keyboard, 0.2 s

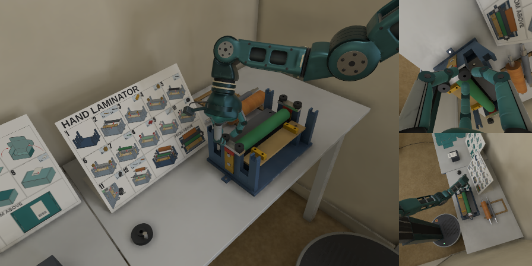R 37 537 599, 6 99 13, 39 -15 91, 29, tips 0 -24 152, 20 11 152, -19 11 152. Base. Camera 695, -5 66 75, 100 7 0

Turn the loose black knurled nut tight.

> a1 q25 z2 index 1 1 0 middle -1 1 0
